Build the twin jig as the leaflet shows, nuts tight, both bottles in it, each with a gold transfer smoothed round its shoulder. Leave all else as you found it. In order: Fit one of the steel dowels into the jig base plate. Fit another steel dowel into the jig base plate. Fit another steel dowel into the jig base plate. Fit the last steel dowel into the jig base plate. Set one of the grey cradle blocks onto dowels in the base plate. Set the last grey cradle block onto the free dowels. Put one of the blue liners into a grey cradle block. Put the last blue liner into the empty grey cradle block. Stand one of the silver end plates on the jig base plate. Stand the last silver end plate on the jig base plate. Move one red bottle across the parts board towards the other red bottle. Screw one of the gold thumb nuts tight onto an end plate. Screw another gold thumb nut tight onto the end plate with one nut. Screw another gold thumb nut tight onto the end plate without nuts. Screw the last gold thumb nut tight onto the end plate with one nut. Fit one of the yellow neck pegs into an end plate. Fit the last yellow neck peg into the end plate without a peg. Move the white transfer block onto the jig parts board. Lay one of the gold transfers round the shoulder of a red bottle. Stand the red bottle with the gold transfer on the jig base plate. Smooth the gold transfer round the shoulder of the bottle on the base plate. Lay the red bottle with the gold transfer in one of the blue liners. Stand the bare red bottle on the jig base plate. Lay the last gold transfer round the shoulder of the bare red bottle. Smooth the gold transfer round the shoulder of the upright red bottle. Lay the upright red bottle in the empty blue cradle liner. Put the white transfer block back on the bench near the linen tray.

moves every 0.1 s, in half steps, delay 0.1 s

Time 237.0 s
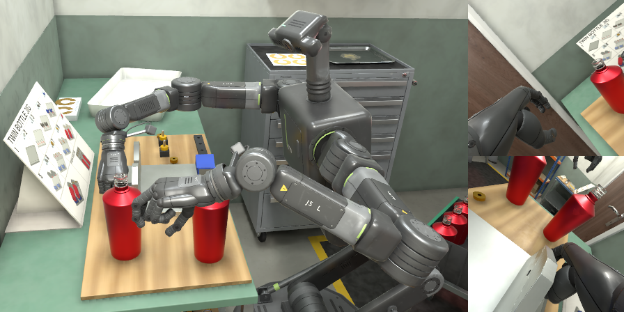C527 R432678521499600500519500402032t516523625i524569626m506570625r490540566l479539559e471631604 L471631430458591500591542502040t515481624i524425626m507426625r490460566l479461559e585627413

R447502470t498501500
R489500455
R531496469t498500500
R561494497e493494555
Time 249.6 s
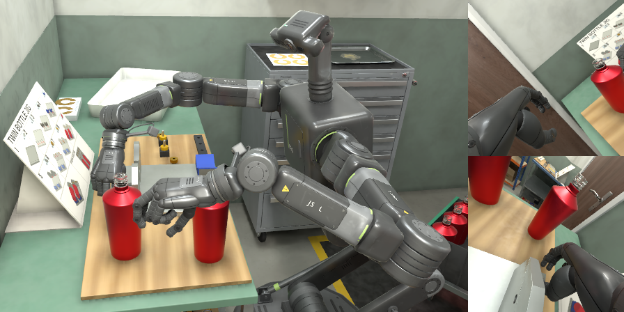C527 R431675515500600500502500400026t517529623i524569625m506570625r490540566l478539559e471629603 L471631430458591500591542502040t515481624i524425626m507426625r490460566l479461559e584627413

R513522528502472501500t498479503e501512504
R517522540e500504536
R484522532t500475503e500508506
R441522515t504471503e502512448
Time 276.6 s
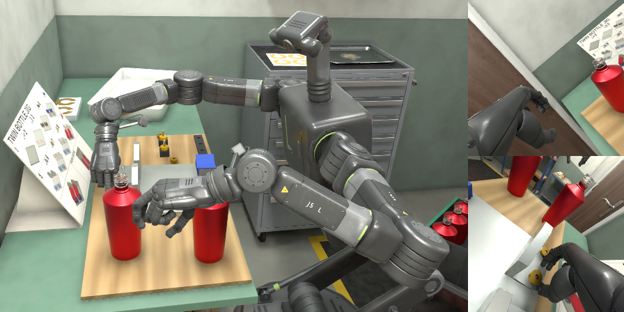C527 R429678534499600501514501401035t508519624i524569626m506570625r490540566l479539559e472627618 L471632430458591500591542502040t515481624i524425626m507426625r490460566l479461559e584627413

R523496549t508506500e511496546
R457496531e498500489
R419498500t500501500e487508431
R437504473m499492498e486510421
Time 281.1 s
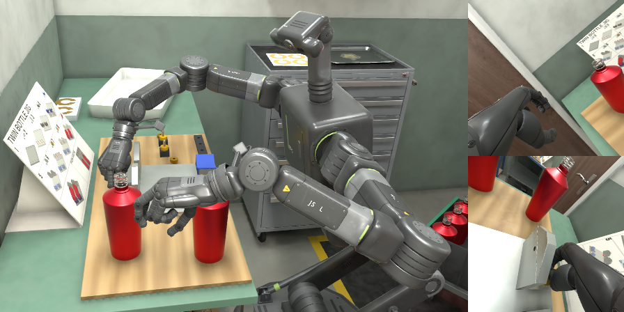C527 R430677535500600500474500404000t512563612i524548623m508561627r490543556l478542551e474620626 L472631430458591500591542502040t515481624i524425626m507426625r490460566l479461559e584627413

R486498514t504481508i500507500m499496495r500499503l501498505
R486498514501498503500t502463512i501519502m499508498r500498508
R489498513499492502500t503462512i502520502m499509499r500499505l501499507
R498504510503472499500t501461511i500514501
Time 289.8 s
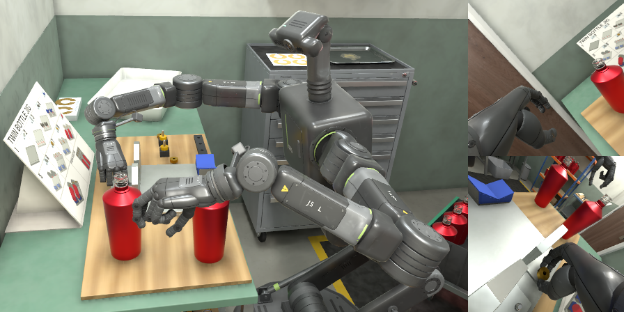C527 R428678537500600500544500410019t515530624i523565625m505562625r490540563l479539557e471630609 L471631430458591500591542502040t515481624i524425626m507426625r490460566l479461559e584627413

Rm501486494r500500497l500500498
Rt505534485i497481493m500486493r500500497l500500498
Rt506538482i496480493m499483492r500500497l500500498
Rt507542478i495478491m499482491l500501498
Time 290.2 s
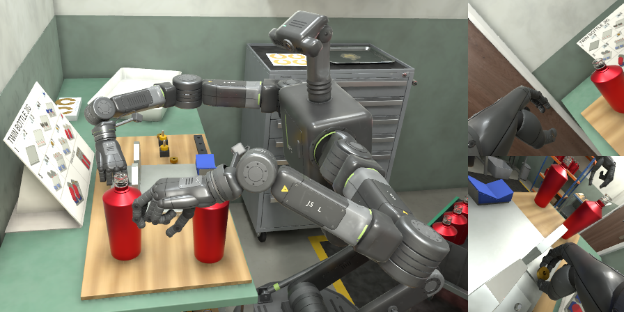C527 R428678537500600500544500410018t514530624i524564625m506562624r490540560l479540555e471630609 L471631430458591500591542502040t515481624i524425626m507426625r490460566l479461559e584627413

R504498501500504500500t508544476i496476490m499481490r500501497l500501498
R504498501500522500500l500501498e503492527
R504496501500544500500l500501498
R506496502500556500500m501484492r499501499
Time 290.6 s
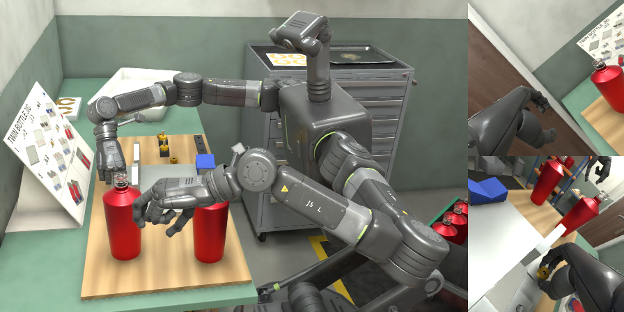C527 R428678537500600500529500404016t513531624i526564625m504560624r491541557l478541552e471628614 L471631430458591500591542502040t515481624i524425626m507426625r490460566l479461559e584627413

R504498501499558502500
R504496501499558502500e511474545
R506496500498554499500t511542477i493476490m499482491r500502499
R504496499498534499500
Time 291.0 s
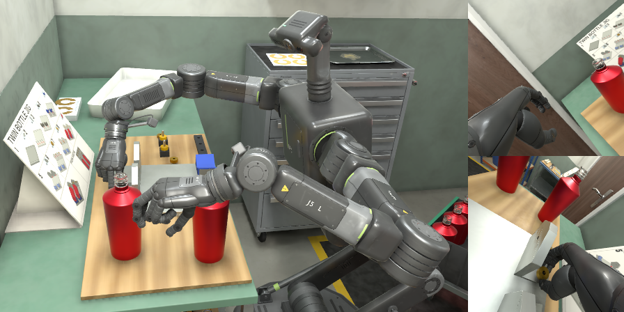C527 R428678537500600500489500401016t511531623i525564625m507561624r490542556l478541551e474624624 L471631430458591500591542502040t515481624i524425626m507426625r490460566l479461559e585627413

hold
hold
R507498498i501473489m499485492
Rt504535485i502478492m500490495
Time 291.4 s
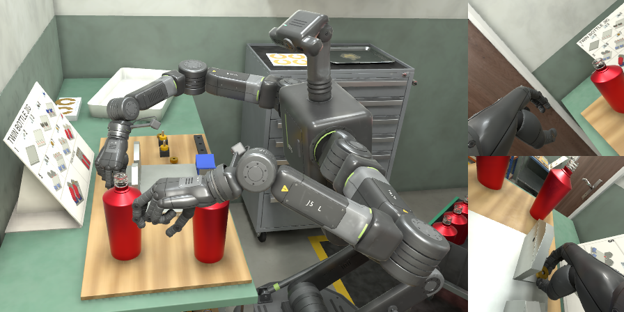C527 R427678538500600500483500401016t518530624i517565625m505558623r490543556l478541551e474623625 L471631430458591500591542502040t515481624i524425626m507426625r490460566l479461559e584627413

R507496498t500513496i501493498m501497498
Rt498499500i501500500m501502500
R509494499t498499500i499501500m500502500
R507490498t499499500i499502500m500502500
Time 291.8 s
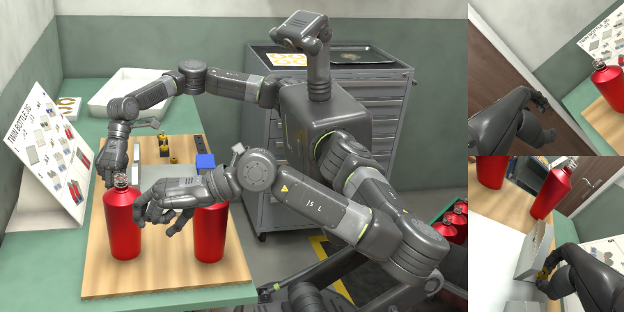C527 R428678537500600500483500401022t517527625i519567626m505560624r490543556l478541551e474623625 L471631430458591500591542502040t515481624i524425626m507426625r490460566l479461559e585627413

R506478500500494500500t500499500i499502500m501502500
R505466498500486500500t500495499i500505500m501506500r500499501l500499501
R504468489500480500500t499492499i501507500m501510500r500499502l500499504
R504482478500474500500t499494500i503505500m501509501r500498506l500499503e490500462
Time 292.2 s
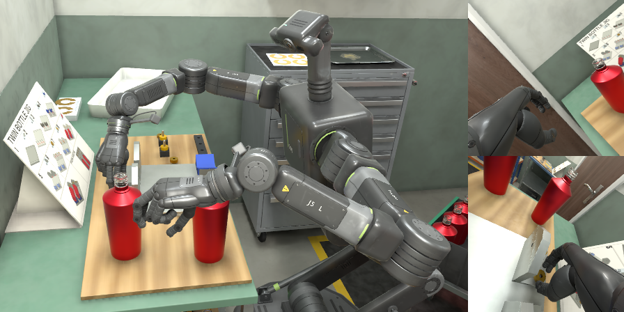C527 R428673536500600500492500400032t516522624i519572626m506567624r490542557l478541553e473622623 L471631430458591500591542502040t515481624i524425626m507426625r490460566l479461559e585627413

R505492468500468500500t499498500i503501500r500499504l501499506e489506449
R505496462500466500500i502498500r500497504e490510441
R508496460500466500500t499502500i502498499r500498503l501499504
R510500461500466500500r500499503
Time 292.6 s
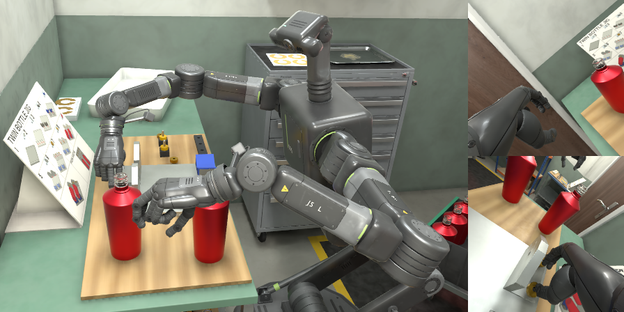C527 R429672528500600500516500401037t515521624i522573625m507572625r490539563l479539558e471624611 L471631430458591500591542502040t515481624i524425626m507426625r490460566l479461559e584627413

R509498463500468500500i502500500
R505500468500470500500
R504508478500476500500r500501501
R504520489500482500500r500501501
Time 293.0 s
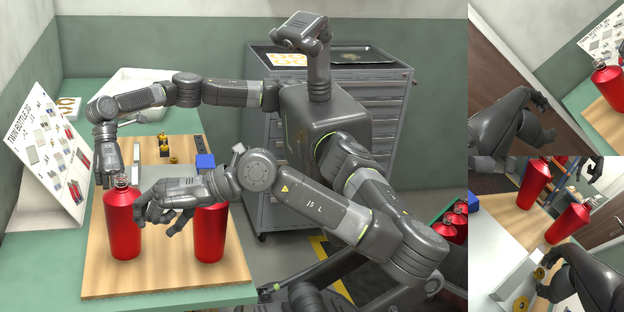C527 R430673521500600500537500407036t515521624i524573625m507572625r490539565l479539559e471626598 L471631430458591500591542502040t515481624i524425626m507426625r490460566l479461559e584627413

R503526499499486502500r500501501
R501524503499490502500r500500501
R503516503500494500500
hold
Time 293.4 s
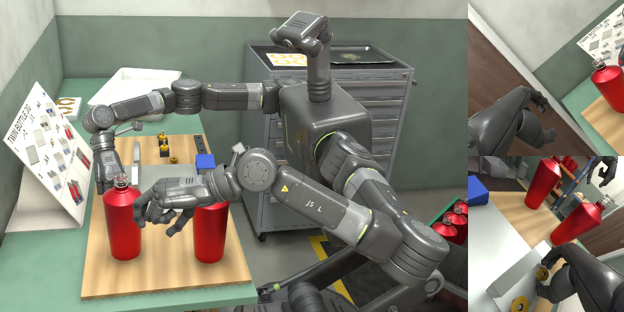C527 R431678520500600500544500410036t515521624i524573625m507572625r490540566l479539559e471630595 L471631430458591500591542502040t515481624i524425626m507426625r490460566l479461559e584627413

hold
Rt500502500i500497500m500498500
Rt500504500i500495500m500496500
Rt500504500i500495500m500496500
Rt500504500i499500500m500496500
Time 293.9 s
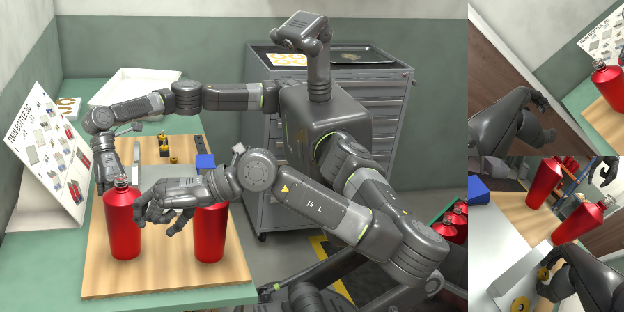C527 R431678520500600500544500410030t515525624i524570626m507569625r490540566l479539559e471630595 L471631430458591500591542502040t515481624i524425626m507426625r490460566l479461559e584627413

Rt500504500m500496500
Rm500496500
Rt500504500m500496500
Rt500501500i500498500m499500500
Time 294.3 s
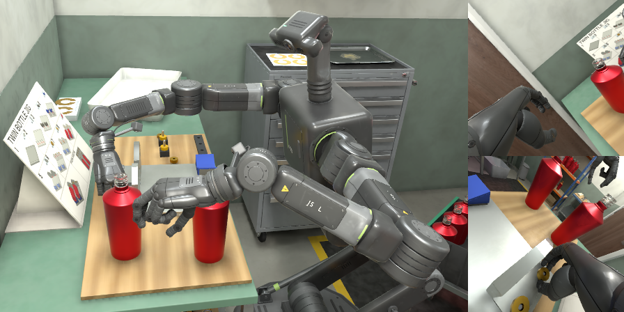C527 R431678520500600500544500410026t515527624i523571626m507565625r490540566l479539559e471630595 L471631430458591500591542502040t515481624i524425626m507426625r490460566l479461559e584627413

Rt501517495i500490498m499492497r500501499l500500499
Rt504533486i499482495m499484493r500500497l500500497
R502498501t504537482i498482493m499482491l501500497
Rt504534484i498485495r500500497
Rt503534484i497484495m500483492r500500497l501501497
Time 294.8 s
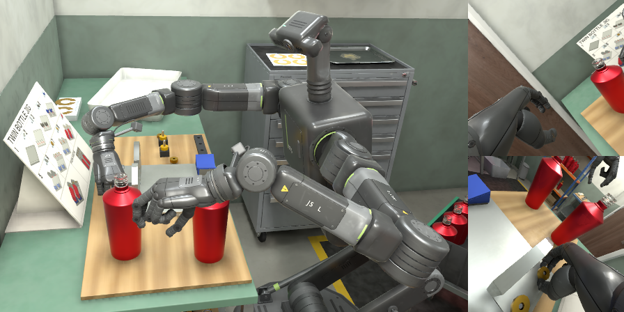C527 R430678521500600500544500410018t516531623i524565624m505563624r490540563l479539557e471630595 L471631430458591500591542502040t515481624i524425626m507426625r490460566l479461559e584627413

Rt504538481i497482493m501482491r500500497
Rt504539479i497480493m500481491r500500497l500500498
R503496499500504500500r500500497l500500498
R502496501500522500500
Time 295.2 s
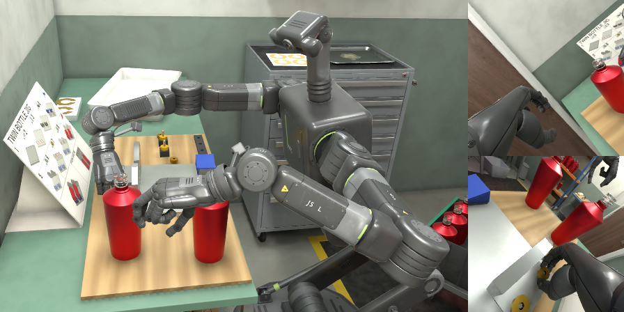C527 R430678521500600500544500410018t516531623i524565625m504562624r491540559l479539554e471630595 L471631430458591500591542502040t515481624i524425626m507426625r490460566l479461559e584627413

R503496499497544501500e497486554
R503496499497556501500i497480492m503483491r499501499l500501499
R503496499498558499500
R503496497500558500500
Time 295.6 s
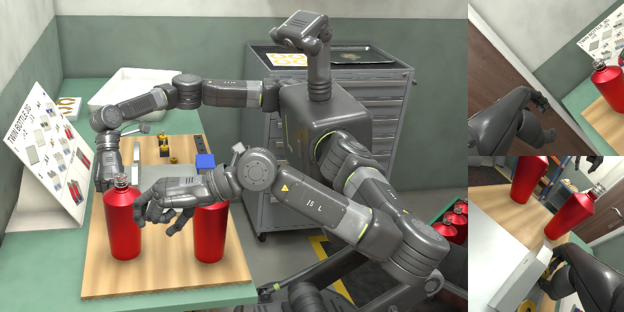C527 R430678521500600500514500401016t512532623i525565625m505561624r490540558l479540552e471627606 L471631430458591500591542502040t515481624i524425626m507426625r490460566l479461559e584627413

R505496498500554500500m500484492r500501499l500501499e505462534
R506496500497534501500
Rt512539479r500501499l500501499
R504496499500502500500
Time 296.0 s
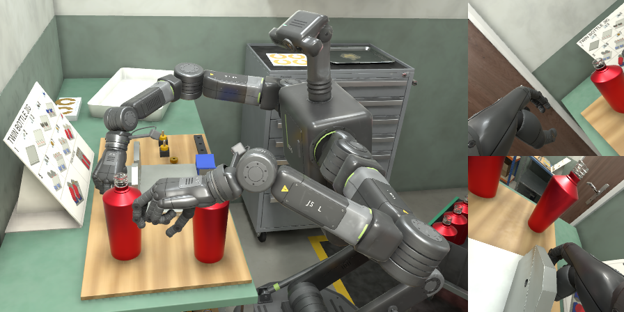C527 R430679521500600500484499401015t508533622i525564624m508562624r490541557l478541551e472621611 L471631430458591500591542502040t515481624i524425626m507426625r490460566l479461559e584627413

Rt515538480r500502499
Rt512530487i497486495m498487494r500501500
R504494499t504511497i499495499m499495499
Rt499500500i500501500m500501500r500499500
R504494499t500499500i500501500m501501500r500499500
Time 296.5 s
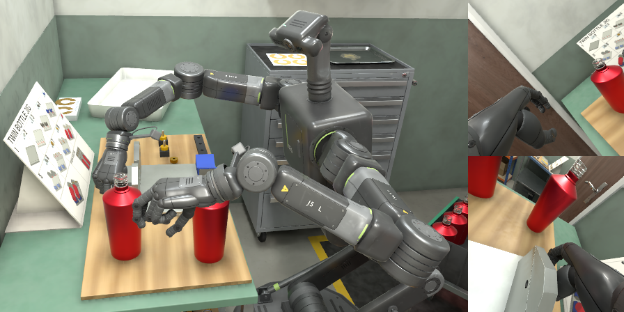C527 R430678520500600500483500401018t508531623i525565624m507563624r490542556l478542551e472621611 L471631430458591500591542502040t515481624i524425626m507426625r490460566l479461559e584627413

R504490501t500499500i500502500m501502500
R504478501500494500500t501499499i500503500m500502500
R502466505500488500500t502495499i500506500m500505499r500499502l500499501
R499470515500480500500t505491500i499507500m499508500
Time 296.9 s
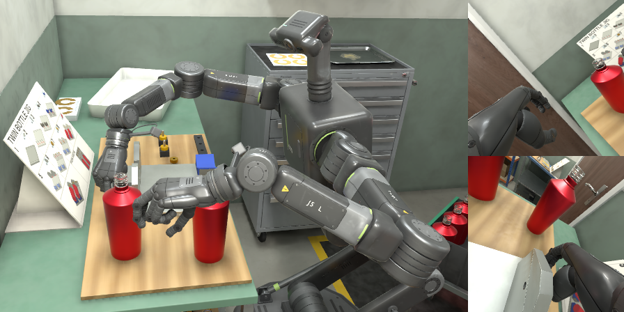C527 R431674520500600500488500401025t508528623i525569624m508566624r490541557l478542551e472620611 L471631430458591500591542502040t515481624i524425626m507426625r490460566l479461559e584627413

R497482526500474500500t505493502i499505501m499506501r500499505l501498505
R495492537500468500500t504497502i499501501l501499504
R495496543500466500500t503500501l501498504
R496498545500464500500r500500502l501498503
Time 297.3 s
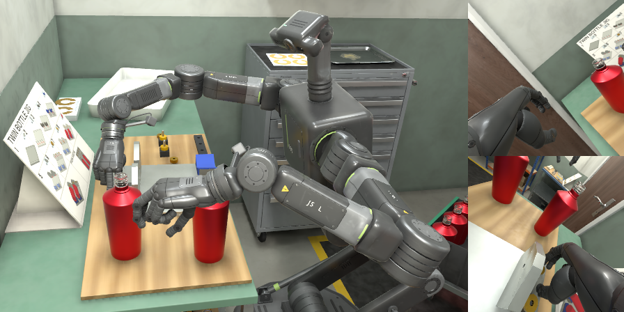C527 R430672527500600500510500400037t514521624i524573625m507572625r490540561l479539556e471624612 L471631430458591500591542502040t515481624i524425626m507426625r490460566l479461559e584627413

R496498545500464500500r500500502l500499503e499508497
R496498541500468500500m499500500r500500502
R496500535500472500500r500500502
R499510525500476500500r500500502l500501501
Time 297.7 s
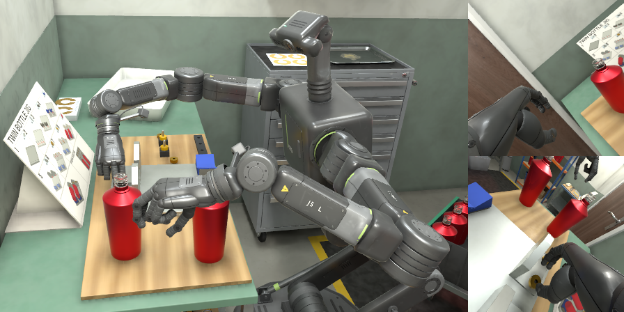C527 R428672535500600499533500406036t515521624i524572625m506572625r490540564l479538559e471626612 L471631430458591500591542502040t515481624i524425626m507426625r490460566l479461559e584627413

R501518515500482500500r500500502
R502526507502486501500
R501524504502490501500
R501516503500494500500
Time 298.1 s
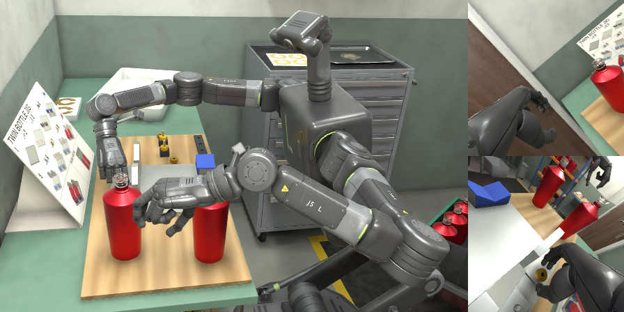C527 R428677537500600500543500410036t515521624i524572625m506572625r490540566l478539559e471629609 L471631430458591500591542502040t515481624i524425626m507426625r490460566l479461559e584627413

hold
hold
Rt500503500i500497500m500498500
Rt500505500i500495500m500496500
Ri500495500m500496500
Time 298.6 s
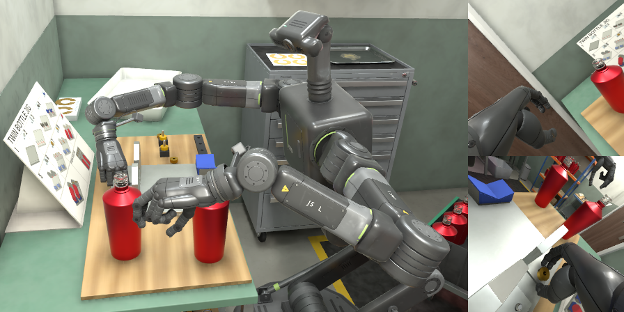C527 R428678537500600500544500410031t515524624i524570625m506570625r490540566l478539559e471629609 L471631430458591500591542502040t515481624i524425626m507426625r490460566l479461559e584627413

Rt500504500i500495500m500496500
Rt500504500i500495500m500496500
Rt500504500i500495500m500496500
Rt500499500i500499500m500496500
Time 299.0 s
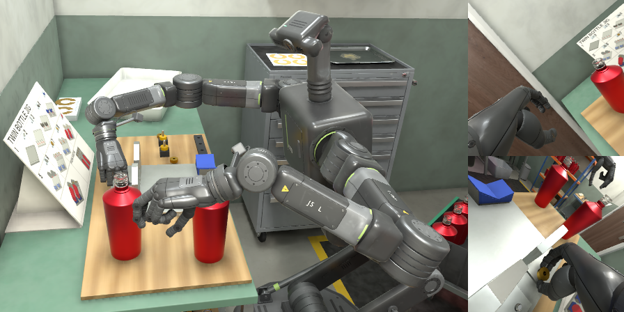C527 R428678537500600500544500410023t515527625i524565626m506565625r490540566l478539559e471629609 L471631430458591500591542502040t515481624i524425626m507426625r490460566l479461559e584627413

Rm500496500
Rt500502499i499497499m501500500
Rt502520495i498489497m500493497r500500499l500500499
Rt504533488i497482494m499486493r500500497l501500497
Rt504534486i497481493m499485492
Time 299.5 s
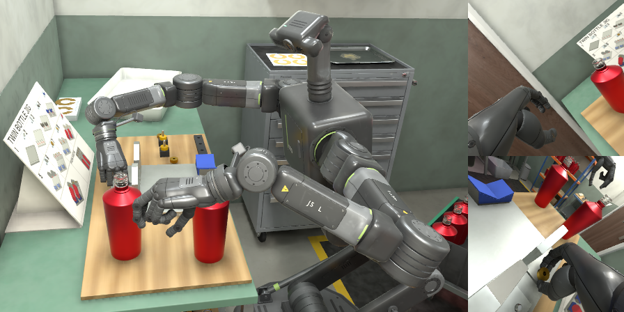C527 R428678537500600500544500410019t515529624i524564626m506563625r490540565l479539558e471629609 L471631430458591500591542502040t515481624i524425626m507426625r490460566l479461559e584627413

Rt504533486i497480493m499484493r500500497l501501497
Rt504534485r500500497
Rl500500498
Rt504535484i497480492r500500497l500500498
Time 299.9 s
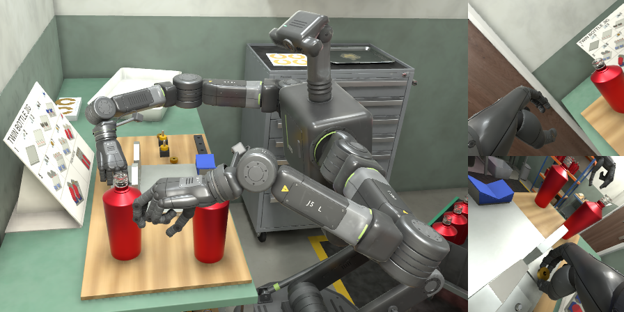C527 R428678537500600500544500410018t515530624i524564626m505562625r491540561l479540555e471629609 L471631430458591500591542502040t515481624i524425626m507426625r490460566l479461559e584627413

Ri497479492m501484492l500500498
R502498501500504500500t505536483r500501497l500501498
R502498501500524500500t505537482i497478491m500483491l500501498
R501498503500544500500e506488549
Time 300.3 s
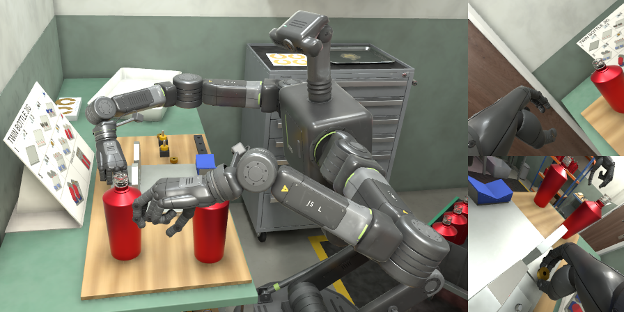C527 R428678537500600500538500407018t514530624i525563625m507562625r491541558l479541552e471629611 L471631430458591500591542502040t515481624i524425626m507426625r490460566l479461559e584627413

R501498503500554500500t506540480m498482491r499501499l500501499
R501498503500556500500r499501499l500501499
R502498501499558502500
R502498501498554499500t508542478i493476490m501482491r500501499e509470533
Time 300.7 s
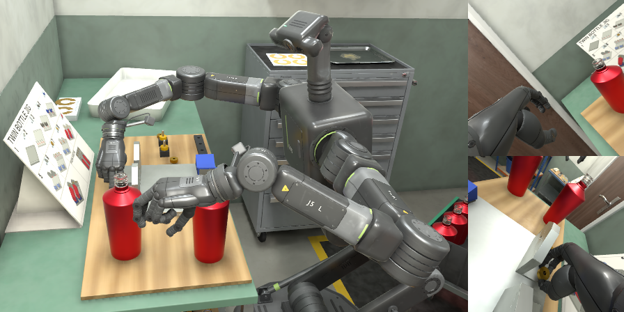C527 R428678537500600500498500400016t512531624i527562625m503560624r490542557l478542551e473625622 L471631430458591500591542502040t515481624i524425626m507426625r490460566l479461559e584627413

R500498500498534499500t509539481i493478491m502485492
R500498500t510542477i495475489m502483491r500501499
Ri498473488
R504498499t507543476m501485492
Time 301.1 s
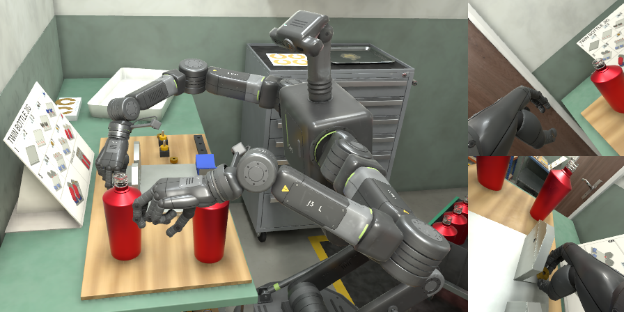C527 R428678537500600499483499401016t515530624i522565626m503558623r490543556l478542551e474622625 L471631430458591500591542502040t515481624i524425626m507426625r490460566l479461559e584627413

Rt504534485i498479492m501490495
Rt504510497i493493498m500499500
R507496498t505497501i492502500m499503501
R506496500502500501500t505497501i496502500m500504501
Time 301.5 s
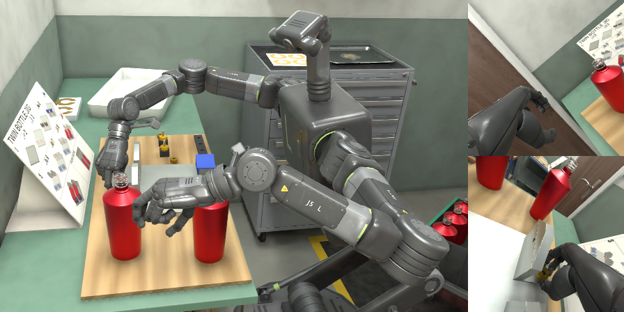C527 R427678537500600499483499401017t511530624i523566626m503557623r490543556l478542551e474622625 L471631430458591500591542502040t515481624i524425626m507426625r490460566l479461559e584627413

R506498500502496501500t504497501i497502500m500504501
R506500502500476500500t503498500i499502500m500503501
R504500501501454498500t502495500i499505500m500506501r500499502l500499501
R502500501501444498500t502494500i501505500m501509501
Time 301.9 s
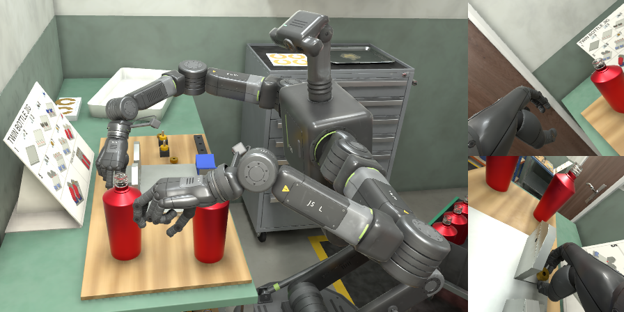C527 R428678537500600500499500400026t514525624i520569626m503563624r490542556l478542551e473625622 L471631430458591500591542502040t515481624i524425626m507426625r490460566l479461559e584627413

R502498501500442500500t501497500i502503500m502509501r500498506l501498505
R501498503500442500500m502504501r500499504l500499503
R501498503500446500500t500501500i503500499l501498504e493506438
R501498503500466500500t500501500i502499499m501499500r500500502l500499504
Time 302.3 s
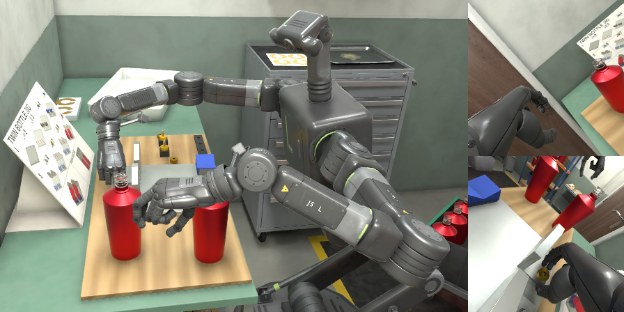C527 R428678537500600500540500408034t515522624i523572626m505571625r490541561l478540555e471629611 L471631430458591500591542502040t515481624i524425626m507426625r490460566l479461559e584627413

R501498503i501499500
Ri500499500r500500502l500500503
Rr500500502
Rr500500502
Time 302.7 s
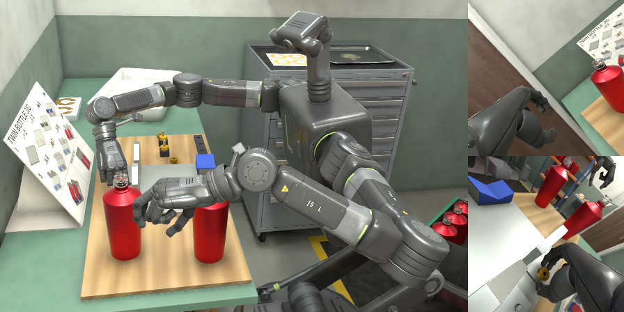C527 R428678537500600500544500410033t515523624i524570625m506570625r490540564l478539559e471629609 L471631430458591500591542502040t515481624i524425626m507426625r490460566l479461559e584627413

Rr500500502
Rt500505500i500496500m500495500
hold
Rt500505500i500496500m500495500
Rt500504500i500496500m500495500
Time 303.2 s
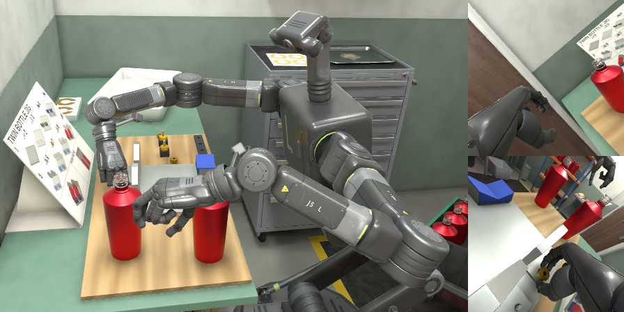C527 R428678537500600500544500410025t515527624i524567625m506565625r490540566l478539560e471629609 L471631430458591500591542502040t515481624i524425626m507426625r490460566l479461559e584627413

Rt500499500i500496500m500495500
Rt500501500i499500500m500499500
Rt501519494i499493497m500492496r500500499l501501499
Rt504536485i498485494m499485492r500500497l501500497
Rt506545477i497479492m499479489l501500497
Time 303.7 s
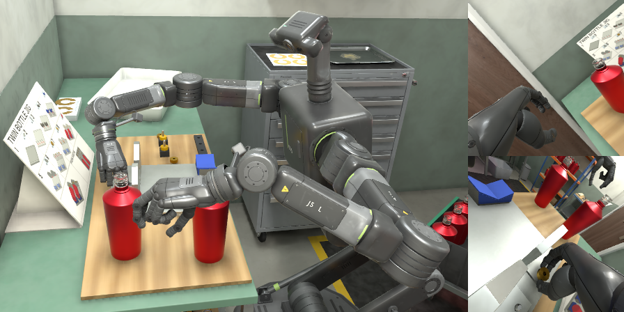C527 R428678537500600500544500410020t515529624i524565625m506563625r490540564l479539558e471629609 L471631430458591500591542502040t515481624i524425626m507426625r490460566l479461559e584627413

Ri497479492r500500497l501500497
Ri497477492r500500497l501500497
Ri497477491
Rr500500497l500500498
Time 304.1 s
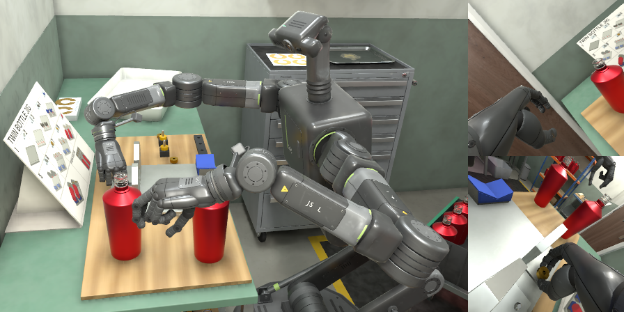C527 R428678537500600500544500410018t514531624i525564625m507562624r490540561l480539555e471629609 L471631430458591500591542502040t515481624i524425626m507426625r490460566l479461559e584627413

hold
Rr500501497l500501498
R506496502500512500500
R505496504500534500500
R505496504500550500500t510542477r499501499l500501499
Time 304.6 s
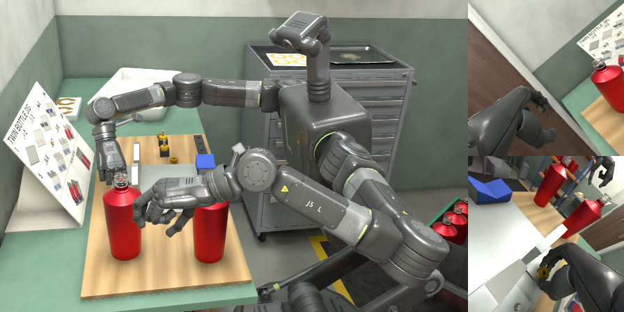C527 R428678537500600500538500408017t512531624i525564625m508562624r491541557l479540552e471629613 L471631430458591500591542502040t515481624i524425626m507426625r490460566l479461559e584627413

R503496503500558500500e510482555
R504496501500558500500
R504496501499558502500t512542477m497479489r500501499l500501499
R504496501497546501500
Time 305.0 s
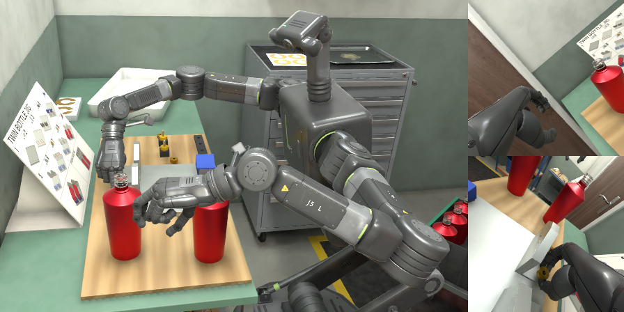C527 R428678537500600501499501400017t513531623i525564625m508562625r490542557l479541552e473624623 L471631430458591500591542502040t515481624i524425626m507426625r490460566l479461559e584627413

R506496500498524499500
hold
hold
Rt509534485i496483494m495483492
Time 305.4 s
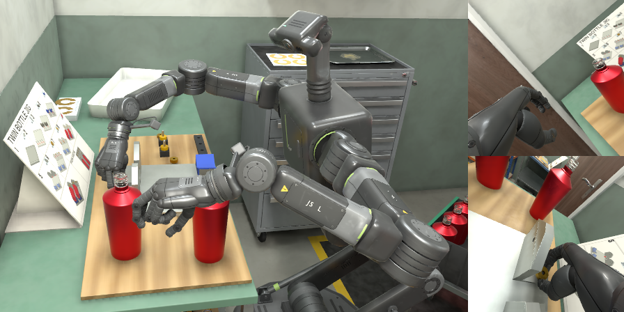C527 R427678537500600500483500401018t514530624i525564625m510562625r490542556l478542551e474623625 L471631430458591500591542502040t515481624i524425626m507426625r490460566l479461559e584627413

Rt503512497i499494499m498494498
R506496500t500499500i501500500m501501500
R504498499500496500500t499499500i501501500m502502500
R506498500500476500500t500499499i500502499m501502499e495508483
